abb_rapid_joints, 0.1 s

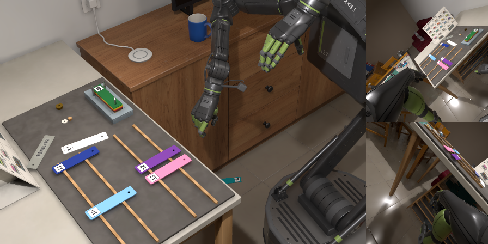R joints 70 58 -101 112 44 -38 41, 448 -190 743, -1 -1 -100, 84 55 -1, 31, tips 15 15 107, 16 78 107, 6 43 74, -10 40 66, -21 39 60. L joints 131 35 -78 115 99 -101 80, 366 92 1191, 0 0 -100, -100 0 0, 96, tips 15 12 123, 21 -106 124, 4 -106 125, -13 -107 122, -28 -104 102. Torso joints 361. Base. Camera 1034 1009 1945, -29 -70 -65, -90 42 -6
T_ROB_R: MoveAbsJ [70.0,58.1,-100.6,111.8,43.9,-38.2,40.9], vmax, fine, tool0;
T_ROB_R: g_MoveTo 30.6;
T_ROB_R: Set_thumb [15.3,15.3,107.1];
T_ROB_R: Set_index [15.9,78.4,107.2];
T_ROB_R: Set_middle [6.1,43.4,74.0];
T_ROB_R: Set_ring [-10.1,40.1,65.8];
T_ROB_R: Set_little [-21.3,39.1,59.6];
T_ROB_L: MoveAbsJ [130.9,35.4,-78.5,114.6,98.7,-101.2,80.3], vmax, fine, tool0;
T_ROB_L: g_MoveTo 96.0;
T_ROB_L: Set_thumb [15.0,12.0,123.1];
T_ROB_L: Set_index [21.1,-105.7,124.2];
T_ROB_L: Set_middle [4.0,-106.2,125.3];
T_ROB_L: Set_ring [-12.5,-106.9,121.5];
T_ROB_L: Set_little [-28.1,-104.4,102.2];
Set_torso [360.7];
Set_base [0.0,0.0,0.0];

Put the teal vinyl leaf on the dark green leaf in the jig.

T_ROB_R: MoveAbsJ [63.2,52.5,-99.2,105.7,36.3,-36.3,45.4], vmax, fine, tool0;
T_ROB_R: g_MoveTo 30.1;
T_ROB_R: Set_thumb [16.1,14.4,106.3];
T_ROB_R: Set_index [15.7,78.4,107.2];
T_ROB_R: Set_ring [-10.2,40.1,65.0];
T_ROB_R: Set_little [-21.1,39.1,59.7];
